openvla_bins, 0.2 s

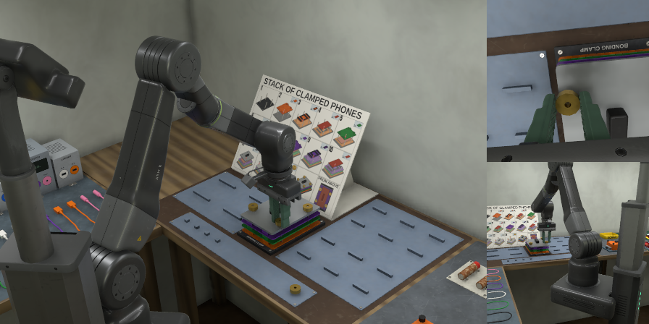R 92 144 1751, 7 88 47, -63 -33 70, 25. Camera 1038, -7 -88 -47

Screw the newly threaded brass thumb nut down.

128 129 128 134 206 170 37
